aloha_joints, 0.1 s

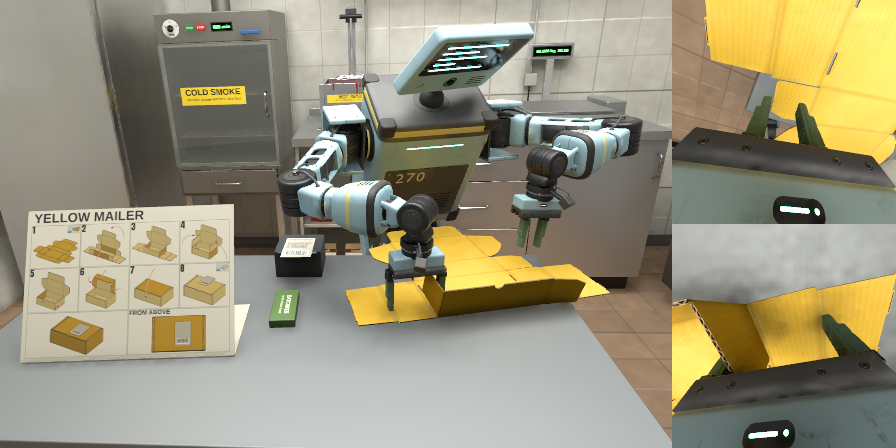R joints 110 35 -82 87 -99 91 -128, 576 -199 21, 0 0 -100, -3 -100 0, 100. L joints 125 45 -96 120 -88 80 -107, 441 157 66, 1 -11 -99, -2 -99 11, 35. Torso joints 349. Base. Camera 1451 -528 583, -91 16 -37, 19 98 -4
[2.179, 0.788, -1.673, 2.097, -1.542, 1.392, -1.860, 0.32, 1.923, 0.609, -1.437, 1.511, -1.732, 1.586, -2.226, 0.91, 0.349, 0.000, 0.000, 0.000]

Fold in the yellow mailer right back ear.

[2.120, 0.811, -1.716, 2.110, -1.612, 1.340, -1.869, 0.26, 1.902, 0.607, -1.446, 1.502, -1.747, 1.561, -2.231, 0.91, 0.350, 0.000, 0.000, 0.000]
